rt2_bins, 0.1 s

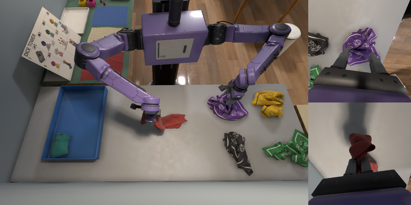R 476 -151 909, 0 1 -100, -99 13 0, 15. L 391 287 932, 0 0 -100, -99 12 0, 61. Base. Camera 766 -151 1757, -42 2 -91, 8 100 -1

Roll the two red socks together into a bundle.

0 127 117 120 128 128 128 222 128 128 128 128 128 128 90 128 128 128
